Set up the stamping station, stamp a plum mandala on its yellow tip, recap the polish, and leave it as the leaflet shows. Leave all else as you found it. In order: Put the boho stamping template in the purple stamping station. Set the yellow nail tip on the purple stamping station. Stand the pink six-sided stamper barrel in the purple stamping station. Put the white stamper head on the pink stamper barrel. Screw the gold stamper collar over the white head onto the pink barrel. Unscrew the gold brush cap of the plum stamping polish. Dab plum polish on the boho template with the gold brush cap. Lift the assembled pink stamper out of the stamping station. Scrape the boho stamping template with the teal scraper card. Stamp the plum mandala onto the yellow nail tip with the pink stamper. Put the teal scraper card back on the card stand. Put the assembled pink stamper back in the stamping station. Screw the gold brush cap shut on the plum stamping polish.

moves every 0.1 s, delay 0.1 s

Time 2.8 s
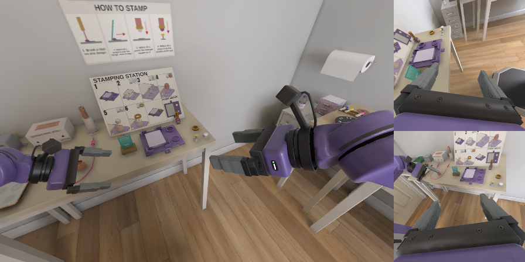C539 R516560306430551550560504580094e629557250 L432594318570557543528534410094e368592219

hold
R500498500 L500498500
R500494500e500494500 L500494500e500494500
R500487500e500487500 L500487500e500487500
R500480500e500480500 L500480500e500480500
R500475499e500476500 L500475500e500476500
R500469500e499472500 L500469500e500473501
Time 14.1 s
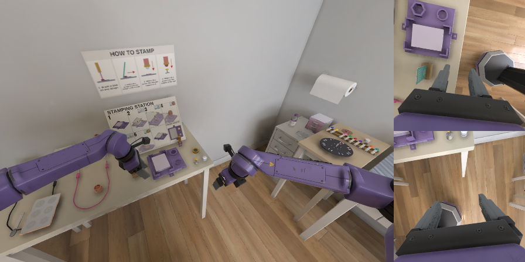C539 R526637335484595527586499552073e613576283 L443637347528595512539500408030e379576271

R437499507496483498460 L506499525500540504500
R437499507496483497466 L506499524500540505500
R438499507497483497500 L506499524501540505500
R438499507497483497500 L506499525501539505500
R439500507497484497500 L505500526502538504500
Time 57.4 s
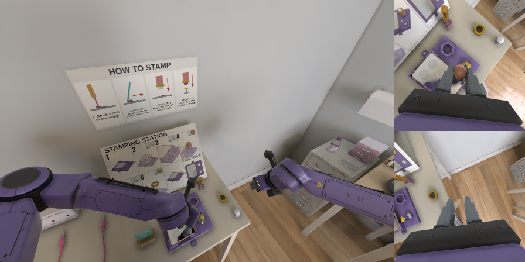C539 R561639331491591540597500522027e630578256 L496647308523591535583500444031e401581291

hold
hold
hold
L500500507
L499501516
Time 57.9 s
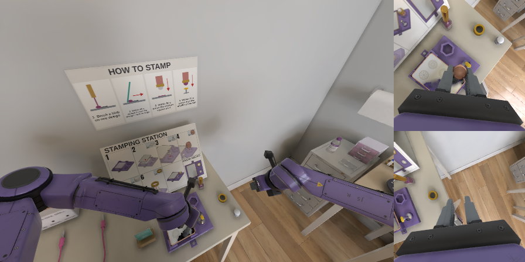C539 R561639331491591540597500522027e630578256 L496647308523591535583500444031e401581291

L498504532
L497509544
L498518546
L498525539
L499525523
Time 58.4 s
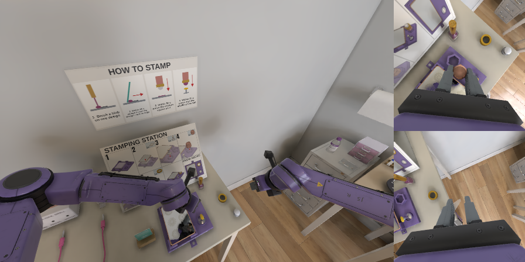C539 R561639331491591540597500522027e630578256 L496650322523591535583500444031e402582291

L499520511
L500512502
L500507500
hold
L500501500
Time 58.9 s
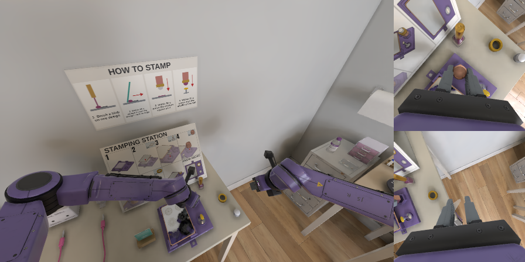C539 R561639331491591540597500522027e630578256 L495658328523591535583500444031e403586292

hold
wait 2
L500502500
L500505500
L500507499
L500507499
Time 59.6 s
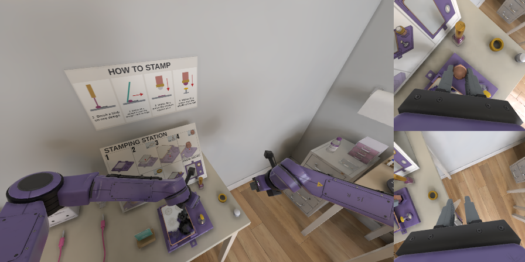C539 R561639331491591540597500522027e630578256 L495660328523591535583500444031e403587292

L500507500
L500506500
L500504500
hold
hold
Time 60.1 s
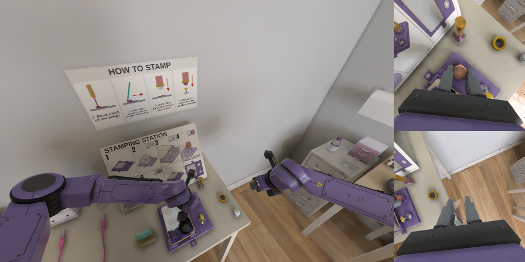C539 R561639331491591540597500522027e630578256 L495662328523591535583500444031e404588292

hold
L500502500
L500504500500501500517
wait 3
R501500500 L499498500
R505500498 L499493499
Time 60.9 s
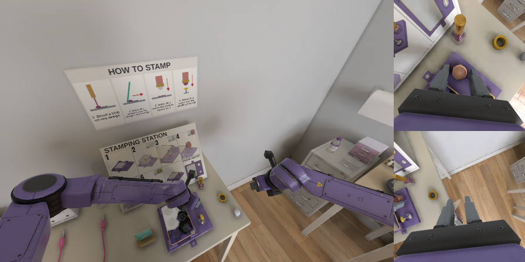C539 R561639331491591540597500522027e630578256 L495663328524591535582500443048e404588292

R511500497 L500486498
R523500493 L507477495500503500500
R533500490 L517471492499507501500
R541500488 L534474488499513501500
R541500488 L548481486499517501500e532496515
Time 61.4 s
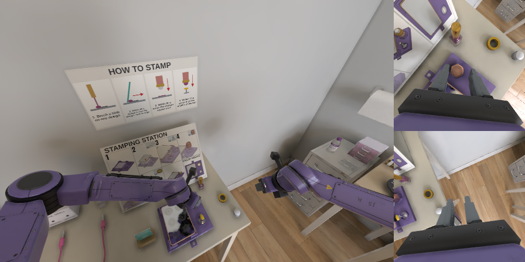C539 R568639329491591540597500522027e633579249 L498657326525591534581500441048e405585292

R533500491 L557490484498520501500
R523500494 L559495483498522502500
R511500497 L559499483498522502500
L558502483499521501500
L554506484499517500500
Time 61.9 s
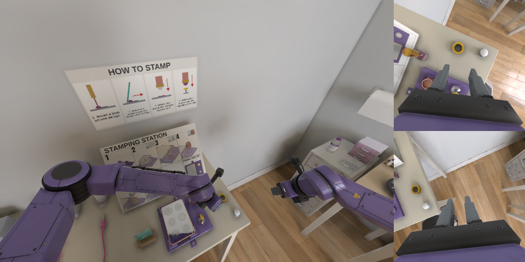C539 R581639326490591540597500523027e634579236 L521652320530592523560501420048e422584299

L547510486500513500500
L532512491
L517512496500503500500
L505509499
L501505500
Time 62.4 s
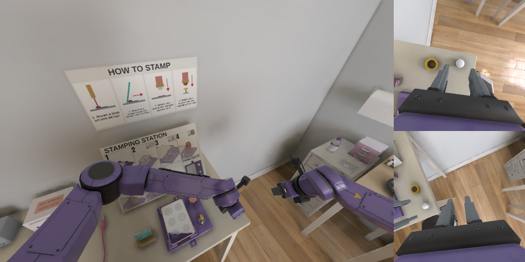C539 R581639325491591540597500522027e634579236 L539656315533593517544500410048e438587301

hold
L500501500
hold
hold
L501505501
L503511502
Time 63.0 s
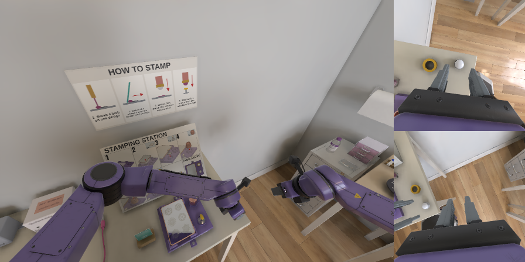C539 R581639325491591540597500522027e634579236 L539657315533593517544500410048e439588301

L507519504
L508523504
L508522504
L506517503
L504511502
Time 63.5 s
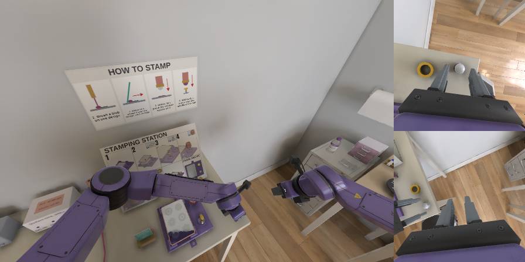C539 R581639325491591540597500522027e634579236 L542665316533593517544500410048e443592300

hold
L501502500
hold
L500500500500500500475
hold
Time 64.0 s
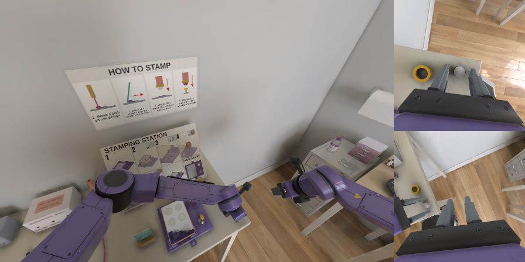C539 R581639325491591540597500522027e634579236 L543668317533593517544500410048e444594300

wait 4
L500500500
hold
L500496500
L500489500
L500482500
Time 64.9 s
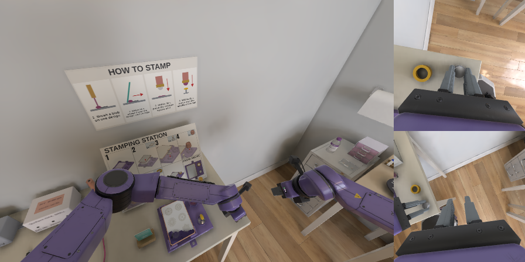C539 R581639325491591540597500522027e634579236 L543667317533593517544500410025e444593300

L500479500
L500482500
L500489500
hold
hold
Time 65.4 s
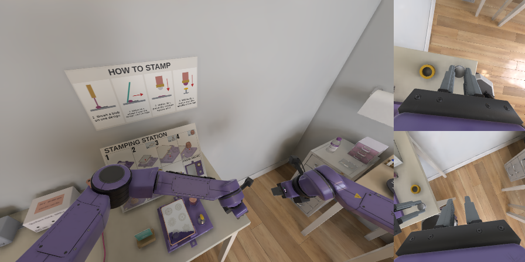C539 R581639325491591540597500522027e634579236 L543660317533593517544500410025e444589301

hold
L493496502500497500500
L484491504500494500500
L468486508500488500500
L454484511500484500500
L442485514500480500500
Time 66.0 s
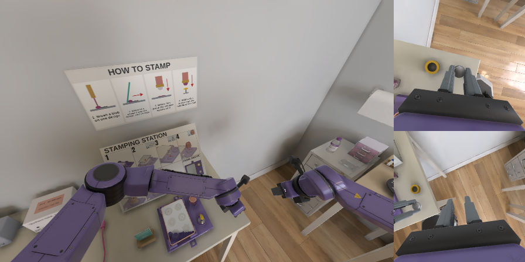C539 R581639325490591540597500522027e634579236 L538658318532593519550500413025e439587301

L437487516500479500500
L434491516500478500500
L434494515500478500500
L438496514500481500500
L445498513500486501500
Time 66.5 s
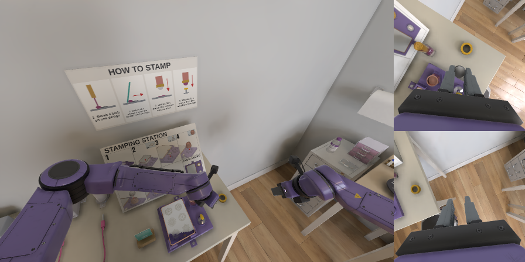C539 R581639325490591540597500522027e634579236 L512652324526592528574500433025e416582298

L461503509500492501500
L477508505
L491509502
L497506501
L500503500
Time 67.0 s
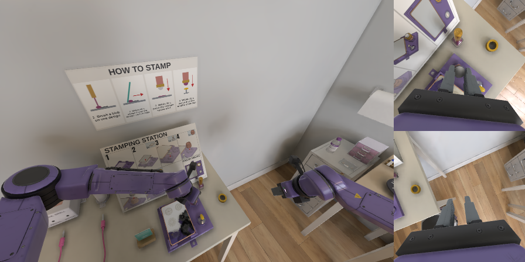C539 R581639325491591540597500522027e635579236 L496654328521593531582500443025e405581293

hold
hold
L500500500
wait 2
L500503501
L500506501
L500508501
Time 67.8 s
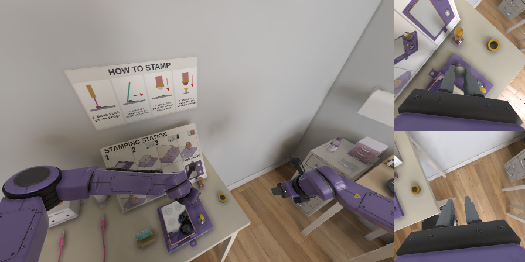C539 R581639325491591540597500522027e634579236 L495655328521593531582500443025e405582293

L500507501
L500506500
L500505499e499507499
Le499506499
hold
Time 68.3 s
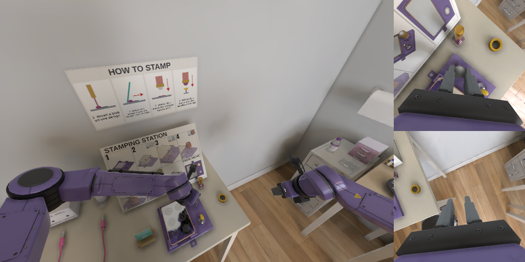C539 R581639325491591540597500522027e634579236 L496657328521592532582501443025e405584293

hold
L500501500
L500499500
hold
L501499499
L501500499
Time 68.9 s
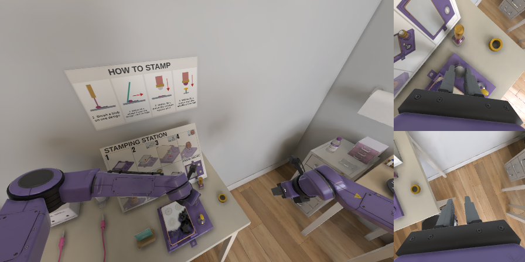C539 R581639325491591540597500522027e634579236 L496657328521593531582501443025e405584293

L501502499
hold
L500503500
hold
L500503500499500500500
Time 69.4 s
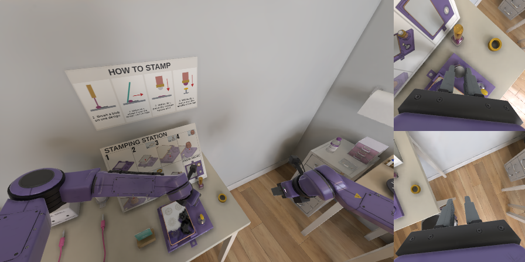C539 R581639326491591540597500522027e634579236 L496657328521592532582501443025e405584293

hold
hold
hold
L499501500
L499499500
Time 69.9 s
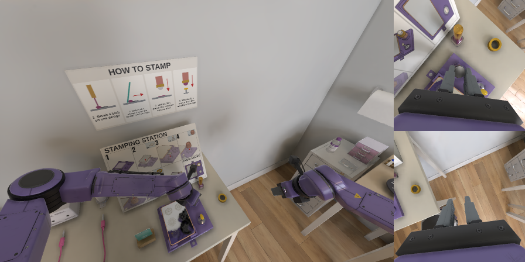C539 R581639326491591540597500522027e634579236 L496657328522593531582500443025e405585293

L498499501
L498499502
L498500501
L499502500
L499503500
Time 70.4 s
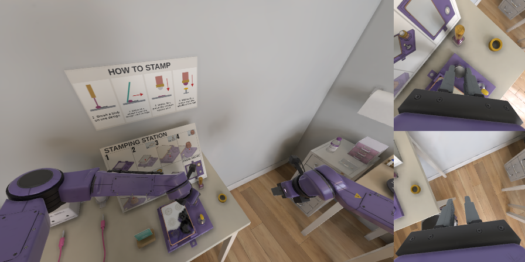C539 R581639325491591540597500522027e634579236 L495657328521593531582500443025e405584293

hold
hold
L500501500
L500499500
L501498500
L502499500
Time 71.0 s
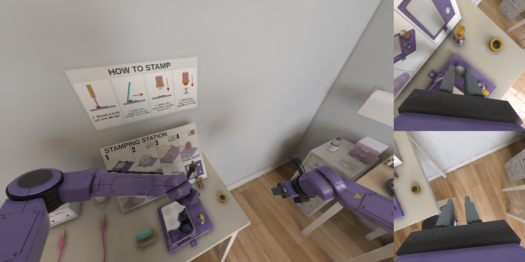C539 R581639325491591540597500522027e634579236 L495657328521593531582500443025e405584293

L502501500
L501503500
L500503500
hold
hold
L500501500
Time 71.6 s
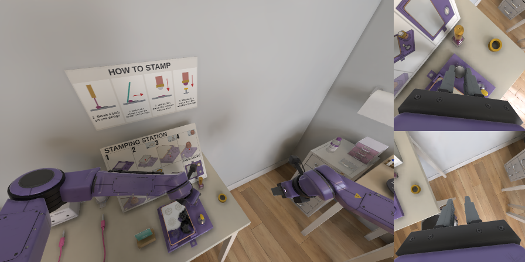C539 R581639326491591540597500522027e634579236 L496657329521593531582500443025e405584293

L499499500
L499499499
L498499498
L498500498
L499502498
L500503499
L500503500
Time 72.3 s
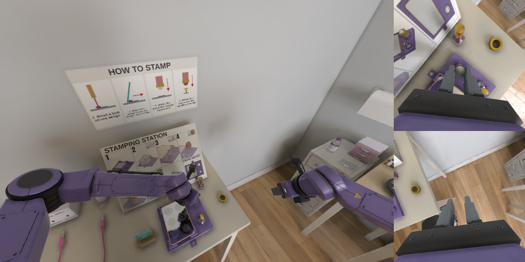C539 R581639325491591540597500522027e634579236 L495657328521593531582500443025e405584293

hold
hold
hold
L500502500
L500504500
hold
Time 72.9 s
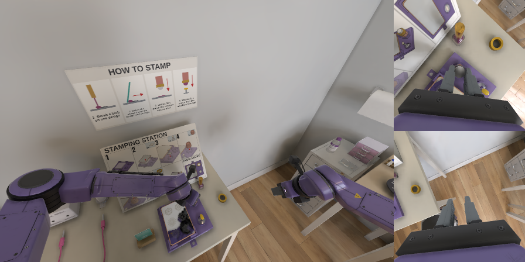C539 R581639325491591540597500522027e634579236 L495658328521593531582500443025e405585293

hold
hold
L500501500500499500516
hold
hold
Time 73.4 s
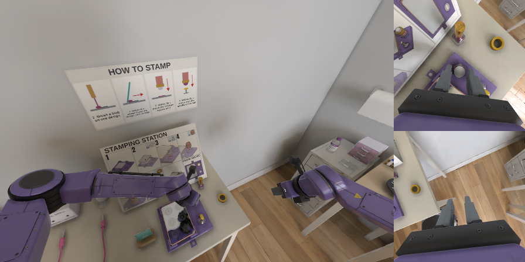C539 R581639325491591540597500522027e634579236 L495659328521593531583500444041e405585293

hold
R496500500499500500500 L499495499
R489500502498500499500 L499487498
R476501504495500499500 L492476497500499500500
R460502507491501498500 L481467496500496500500
R448504509488501497500 L464465495499492501500
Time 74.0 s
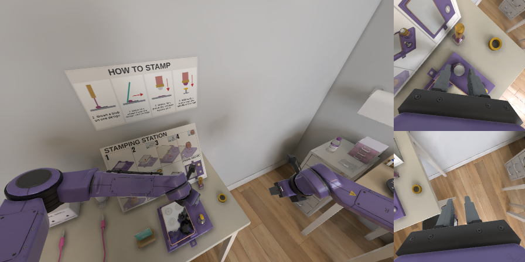C539 R577639326491592537597500522027e634579240 L495655327521593531583500444041e404583293

R440506510486501497500 L450468493498489501500
R438508510486501497531 L439475492497486501500
R438511509486501497500 L433482491497485501500
R440516509486501497500e454503565 L431487490497485502500
R442523509486501497500 L430491490497486502500
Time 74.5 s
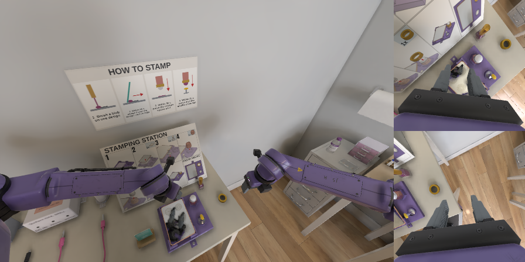C539 R553642330496598518598500520058e622576271 L474642324515594532591500459041e387575280

R448529508488501498500 L431494490497486501500
R457534506491500498500 L432496491497486501500
R471533504494500499500 L440498491498489501500
R484526502 L455499493499493501500
R494517501 L472500495
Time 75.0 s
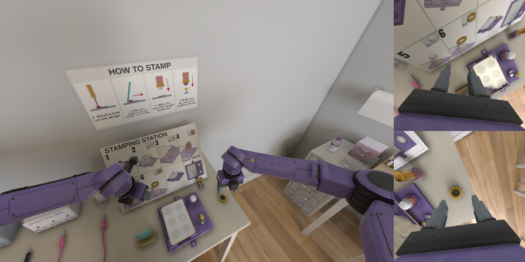C539 R532655333501600501598499520058e602581291 L445639320508595531597499478041e372575256

R499509501 L487500498
hold
hold
hold
hold
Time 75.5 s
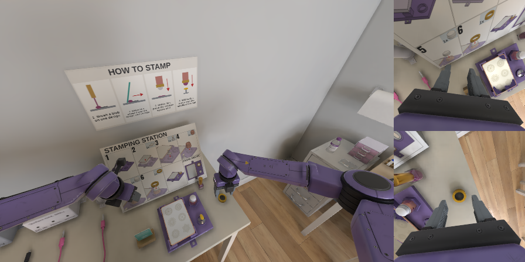C539 R530659333500600500598500519058e600584292 L437639319506595531598500480041e369576249

R500506500
R500512500
R500520500
R500524501
R501524500
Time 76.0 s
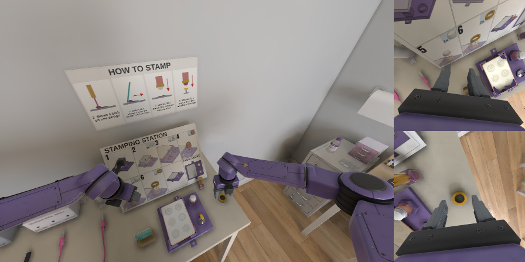C539 R530664334500600500598500519058e599585293 L437639319506595531598500480041e369576249

R500519500
R500512500
R500506500
hold
hold
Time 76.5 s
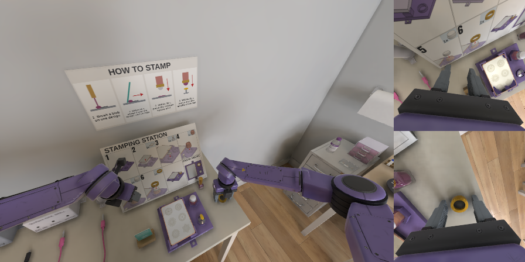C539 R530671334500600500598500519058e598589293 L437639319506595531598500480041e369576249

hold
R500500500500500500477
hold
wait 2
R500496500
R500489500
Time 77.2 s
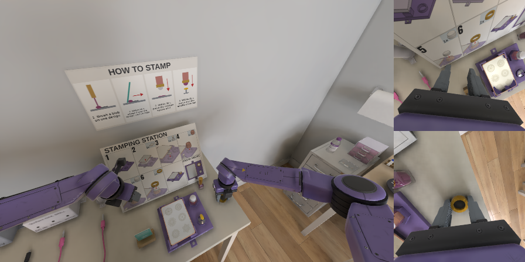C539 R530671334500600500598500519039e598589293 L437639319506595531598500480041e369576250

R500482500
R500479500
R500482500
hold
hold
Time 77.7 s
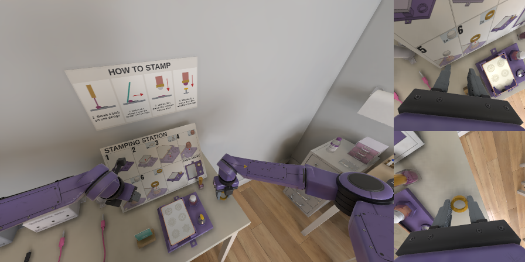C539 R530664334500600500598500519039e599586293 L437639319506595531598500480041e369576250

hold
R499498500500496500500
R498496499500491500500
R496493499500481500500
R494490499500473500500
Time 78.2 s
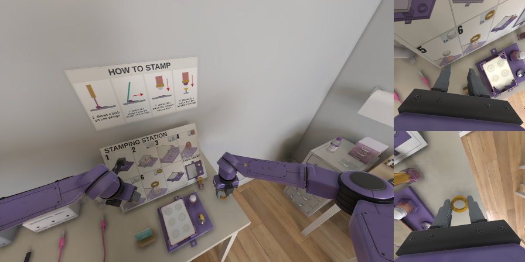C539 R529663334500600500597500524039e599585293 L437639319506595531598500480041e369576249

R492488499500467500500
R490487498500464500500e494491504
R489487498500463500500e492492505
R488488498500462500500
R487489498500462500500
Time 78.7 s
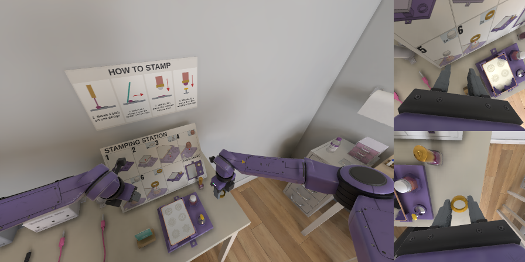C539 R526658333500600500575500566039e597581294 L437639319506595531598500480041e369576250

R487490497499462500500
R486490497500462500500
R486492498500462500500
R485492498500461500500
R484493498500462500500
